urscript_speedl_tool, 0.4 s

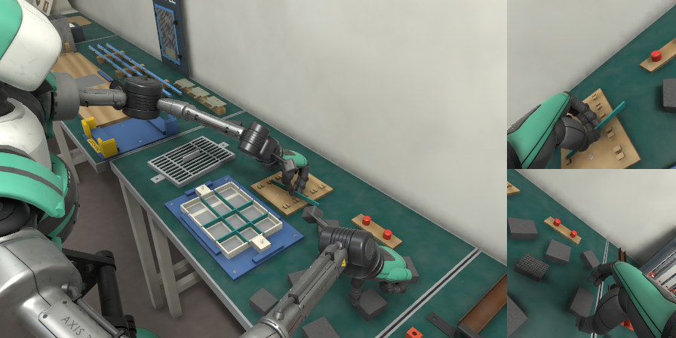R 210 618 475, 1 100 1, 85 -2 53, 63, tips 15 8 124, 24 86 125, 6 85 125, -10 40 67, -22 39 59. L 95 643 812, 6 100 4, -80 7 -60, 0, tips 15 -38 124, 24 -55 126, 6 -51 126, -10 -40 66, -21 -39 59. Base. Camera 670, -1 58 82, 100 2 0

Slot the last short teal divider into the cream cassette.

speedl(in_tool([0.000, 0.000, 0.000, 0.00, 0.00, 0.00]), a=5) # right
rq_move(89) # right
set_thumb([0.000, 0.000, 0.000]) # right
set_index([0.000, 0.000, 0.000]) # right
set_middle([0.000, 0.000, 0.000]) # right
set_ring([0.000, 0.000, 0.000]) # right
set_little([0.000, 0.000, 0.000]) # right
speedl(in_tool([0.000, 0.001, -0.045, 0.00, 0.00, 0.02]), a=5) # left
rq_move(254) # left
set_thumb([0.000, -0.003, 0.000]) # left
set_index([-0.002, 0.003, -0.002]) # left
set_middle([0.000, 0.000, 0.000]) # left
set_ring([0.000, 0.001, -0.006]) # left
set_little([0.000, 0.002, -0.003]) # left
set_base([0.000, 0.000, 0.000])
